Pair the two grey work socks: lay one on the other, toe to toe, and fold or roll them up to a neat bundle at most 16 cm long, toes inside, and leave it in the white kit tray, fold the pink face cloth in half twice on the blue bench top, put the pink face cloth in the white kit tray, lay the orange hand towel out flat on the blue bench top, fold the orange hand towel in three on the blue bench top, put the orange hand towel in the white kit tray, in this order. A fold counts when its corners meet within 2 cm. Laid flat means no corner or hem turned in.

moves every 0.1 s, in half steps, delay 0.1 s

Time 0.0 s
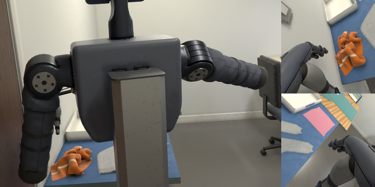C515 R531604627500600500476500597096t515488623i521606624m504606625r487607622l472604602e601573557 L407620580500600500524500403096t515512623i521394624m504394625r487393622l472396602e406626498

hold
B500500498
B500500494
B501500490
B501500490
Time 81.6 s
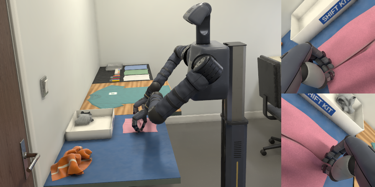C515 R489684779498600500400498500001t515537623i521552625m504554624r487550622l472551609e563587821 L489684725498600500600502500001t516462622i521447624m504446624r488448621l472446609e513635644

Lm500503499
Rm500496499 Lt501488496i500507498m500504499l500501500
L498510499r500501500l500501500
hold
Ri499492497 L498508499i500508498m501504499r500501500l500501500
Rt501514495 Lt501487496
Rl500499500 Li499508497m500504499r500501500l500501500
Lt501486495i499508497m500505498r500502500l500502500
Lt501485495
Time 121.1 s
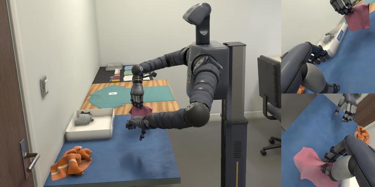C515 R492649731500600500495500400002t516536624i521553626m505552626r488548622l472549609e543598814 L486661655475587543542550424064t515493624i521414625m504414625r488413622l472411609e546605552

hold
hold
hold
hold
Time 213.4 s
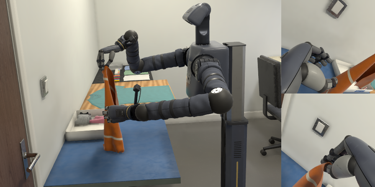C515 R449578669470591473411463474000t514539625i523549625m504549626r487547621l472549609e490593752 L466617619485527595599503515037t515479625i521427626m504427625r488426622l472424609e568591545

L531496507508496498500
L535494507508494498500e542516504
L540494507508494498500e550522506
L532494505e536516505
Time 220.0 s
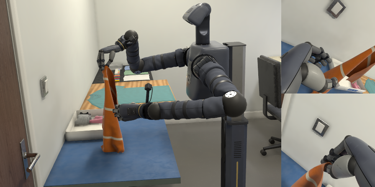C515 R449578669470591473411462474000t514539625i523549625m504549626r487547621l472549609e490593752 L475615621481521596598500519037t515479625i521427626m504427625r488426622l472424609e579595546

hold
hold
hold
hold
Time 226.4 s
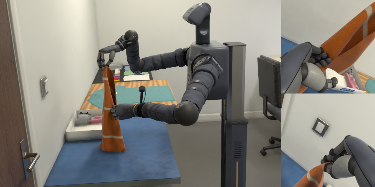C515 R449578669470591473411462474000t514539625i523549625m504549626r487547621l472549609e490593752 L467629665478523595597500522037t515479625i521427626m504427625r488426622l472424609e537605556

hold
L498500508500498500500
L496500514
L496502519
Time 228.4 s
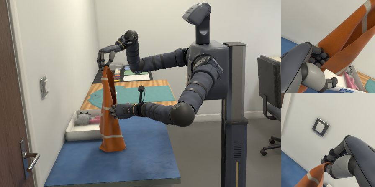C515 R449578669470591473411462474000t514539625i523549625m504549626r487547621l472549609e490593752 L466630669477523595597500523037t515479625i521427626m504427625r488426622l472424609e533607558

hold
hold
hold
hold
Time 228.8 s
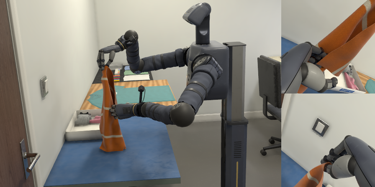C515 R449578669470591473411462474000t514539625i523549625m504549626r487547621l472549609e490593752 L466630669477523595597500523037t515479625i521427626m504427625r488426622l472424609e533607558

hold
hold
hold
hold
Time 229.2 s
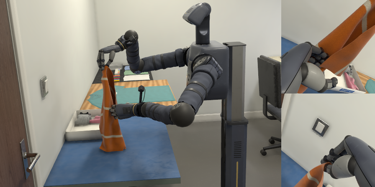C515 R449578669470591473411462474000t514539625i523549625m504549626r487547621l472549609e490593752 L466630669477523595597500523037t515479625i521427626m504427625r488426622l472424609e533607558

hold
hold
hold
hold
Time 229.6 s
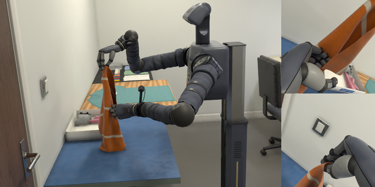C515 R449578669470591473411462474000t514539625i523549625m504549626r487547621l472549609e490593752 L466630669477523595597500523037t515479625i521427626m504427625r488426622l472424609e533607558

hold
hold
hold
hold
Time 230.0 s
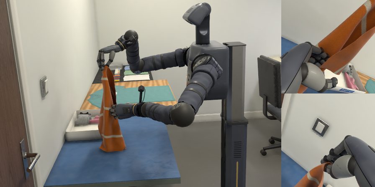C515 R449578669470591473411462474000t514539625i523549625m504549626r487547621l472549609e490593752 L466630669477523595597500523037t515479625i521427626m504427625r488426622l472424609e533607558

hold
hold
hold
hold
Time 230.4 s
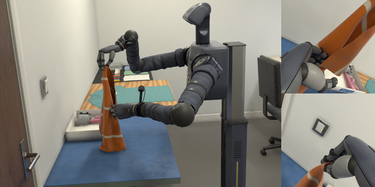C515 R449578669470591473411462474000t514539625i523549625m504549626r487547621l472549609e490593752 L466630669477523595597500523037t515479625i521427626m504427625r488426622l472424609e533607558

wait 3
Lt500496500i500505500m500503500r500504500l500504500
Lt500494500i500506500m500505500r500506500l500505500
Li500506500l500505500
Lt500495500i500507500m500505500r500506500l500505500
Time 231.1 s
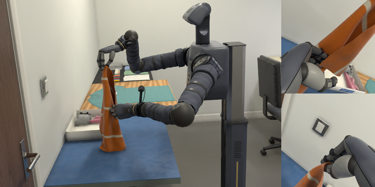C515 R449578669470591473411462474000t514539625i523549625m504549626r487547621l472549609e490593752 L466630669477523595597500523029t515475625i521432626m504430625r488430622l472428609e533607558

Lt500495500i500507500m500505500r500506500l500505500
Lt499495500i500507500m500505500r500506500l500505500
Lt499495500i500507500m500505500r500506500l500505500
Lt500495500i500507500m500505500r500506500l500505500
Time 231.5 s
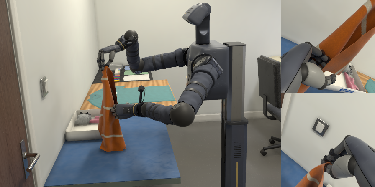C515 R449578669470591473411462474000t514539625i523549625m504549626r487547621l472549609e490593752 L466630669477523595597500523016t515469625i521440626m504436625r488437622l472433609e533607558

Lt500495499i500507499m500505500r500506500l500505500
Lt500495500i500507499m500505500r500506500l500505500
Lt500495500i500506499m500505500r500506500l501505500
Li500505499m500505500r500506500l501505500
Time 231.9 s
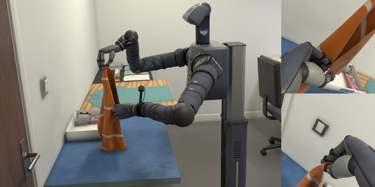C515 R449578669470591473411462474000t514539625i523549625m504549626r487547621l472549609e490593752 L466630669477523595597500523004t515464624i521448625m504442625r488445622l472440609e533607558

Lt500495500i500505499m500505500r500506499l500505500
Lt500493500m500505500r500506499l500505500
Lt500492500m500506500l500505500
Lt500496498i499503499m500506499r500502500l500505500
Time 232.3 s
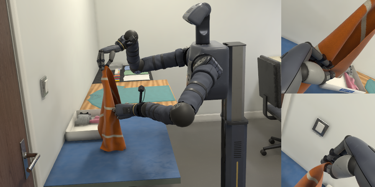C515 R449578669470591473411462474000t514539625i523549625m504549626r487547621l472549609e490593752 L466630669477523595597500523000t515463626i522449626m504447626r488452621l472446609e533607558

Lt500492497i499504498m500502498l500505500
Lt501482495i499509497m500505498
Lt502475493i499512496m500506498
Lt502472491i499513495m500507497
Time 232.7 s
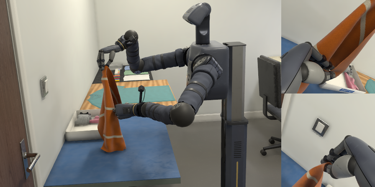C515 R449578669470591473411462474000t514539625i523549625m504549626r487547621l472549609e490593752 L466630669477523595597500523000t515463626i521449626m504449626r488453621l472451609e533607558

hold
Lt502473490m501508496
Lt502474491
hold
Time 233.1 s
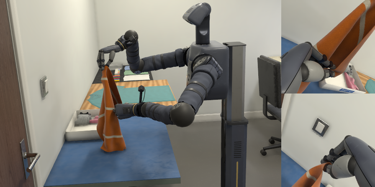C515 R449578669470591473411462474000t514539625i523549625m504549626r487547621l472549609e490593752 L466630669477523595597500523000t514461626i524449626m503449626r488453621l472452609e533607558

hold
hold
hold
hold
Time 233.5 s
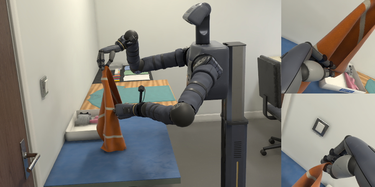C515 R449578669470591473411462474000t514539625i523549625m504549626r487547621l472549609e490593752 L466630669477523595597500523000t514460626i524449626m503449627r488453621l472452609e533607558

hold
hold
hold
hold
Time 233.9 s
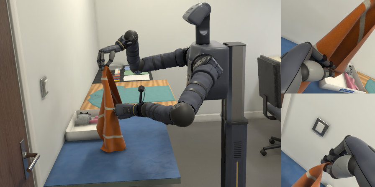C515 R449578669470591473411462474000t514539625i523549625m504549626r487547621l472549609e490593752 L466630669477523595597500523000t514460626i524449626m503449627r488453621l472452609e533607558

R496496502 L496490491499504506500
R493492505502498501500 L492480482496508514500
R489488507503496502500 L487472471495514520500
R485486510502494501500 L484466465495518525500t503475491
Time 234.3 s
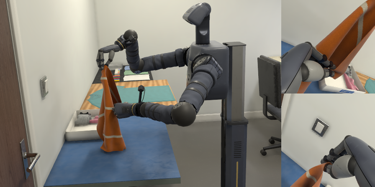C515 R447577670469591473412462472000t514539625i523549625m504549626r487547621l472549609e490592753 L465627666480523595598508519000t514460626i524449626m503449627r488453621l472452609e537605556

R483486509502494501500 L485464463494518526500
R483486509502496501500 L484466465492516525500
R485486510502496501500 L480466467490516522500
R483488509501496503500 L478466466487514522500
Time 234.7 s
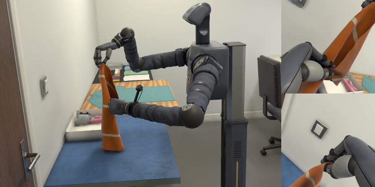C515 R444574672470592474413462468000t514539625i523549625m504549626r487547621l472549609e490590754 L461619658488526596596527504000t513460626i524450626m503449627r488453621l472452609e544611555

R482488508501496503500 L476462463486514524500
R481486509503496502500 L470458459483514525500
R479486508 L468452460479514525500
R477486507502498501500 L465450461475514523500
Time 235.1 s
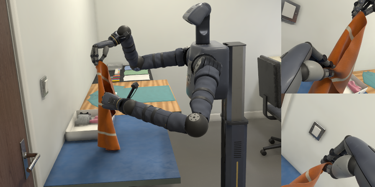C515 R440571674469592474415461465000t514539625i523549625m504549626r487547621l472549609e490588754 L456611649493536593590543490000t513460626i524450626m503449627r488453621l472452609e544618559

R476486505502498504500 L463450460473510522500
R475486504502500504500 L464448463472506521500
R476488502 L463448464469504517500
R477488500503502502500 L460450465468500516500
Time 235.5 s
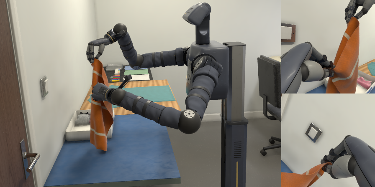C515 R434568674468591476416461464000t513539625i523549625m504549626r487547621l472549609e489586753 L447601641493554584581553473000t512460626i524450626m503449627r488453621l472452609e536611559

R475490499503504502500 L459450467468496516500
R474492497502506504500 L459448467467492513500
R473492495502506504500 L458450469466488510500
R473492495502508504500 L459450471469484510500
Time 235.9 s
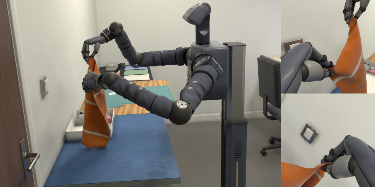C515 R428566674465591479415460466000t513539625i523549625m504549626r487547621l472549609e489583750 L438591632484572567576552462000t512460626i524450626m503449627r488453621l472452609e528601559

R472494493502508501500 L461452472470482508500
R473494491502510501500 L461454472471480506500
R473494491502510504500 L458454473474476505500
R474496489502510504500 L460454474475474504500
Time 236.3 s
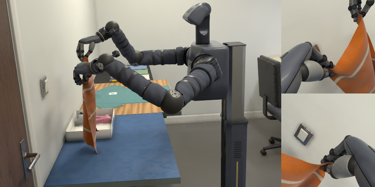C515 R422565673463591483413459471000t514539625i523549625m504549626r487547621l472549609e488579746 L428581625472584546579548462000t512460626i524450625m503449627r488453621l472452609e521591562

R472496488503512502500 L461456475476472505500
R473496487503512502500 L462456478479470504500i496512495
R475498488501512503500 L462458478483468502500
R475498488501512503500 L465460477483468502500
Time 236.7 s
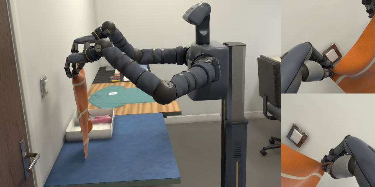C515 R416564670460591488412459477000t514539625i523549625m504548626r487547621l472549609e488576739 L419571619462589525586544473000t512460626i524451625m503449627r488453621l472452609e515582566

R477498489503510502500 L468464479486470501500e477458524
R482498492503508502500 L472472484488474500500
R487498495501506503500 L481480489492482502500
R495500497500504500500
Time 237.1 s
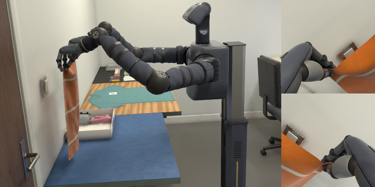C515 R411564668459591492411458483000t514539625i523549625m504548626r487547621l472549609e488573734 L412564614459591507590542487000t512460626i524451625m503449627r488453621l472452609e510575571

R498500499500502500500 L498498499498498499500
hold
L502498501
hold
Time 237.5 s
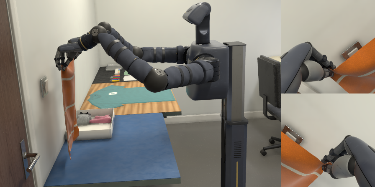C515 R410564668458591493411458484000t514539625i523549625m504548626r487547621l472549609e488573734 L411564613459591505590542488000t512460626i524451625m503449627r488453621l472452609e510575571

hold
hold
hold
hold
